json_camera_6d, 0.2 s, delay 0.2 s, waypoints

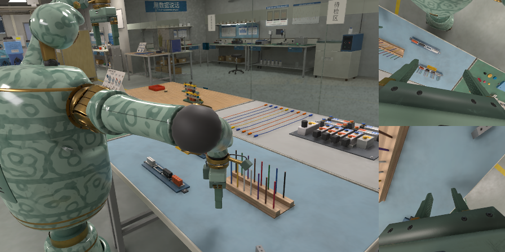R 92 227 854, 6 94 34, -15 34 -93, 46. L -316 -322 1056, 6 94 34, -75 -18 64, 110. Base. Camera 1405, -6 -94 -34
{"right": {"position": [0.092, 0.227, 0.854], "rotation": [0.987, -0.002, -0.162, -0.151, 0.343, -0.927], "gripper": 0.046}, "left": {"position": [-0.316, -0.322, 1.056], "rotation": [-0.657, 0.291, -0.695, -0.751, -0.180, 0.635], "gripper": 0.110}, "base": [0.000, 0.000, 0.000]}

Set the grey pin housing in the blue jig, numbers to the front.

{"right": {"position": [0.118, 0.241, 0.815], "rotation": [0.885, 0.108, -0.452, -0.461, 0.321, -0.827], "gripper": 0.046}, "left": {"position": [-0.316, -0.322, 1.056], "rotation": [-0.658, 0.288, -0.696, -0.751, -0.183, 0.634], "gripper": 0.110}, "base": [0.000, 0.001, -0.001]}
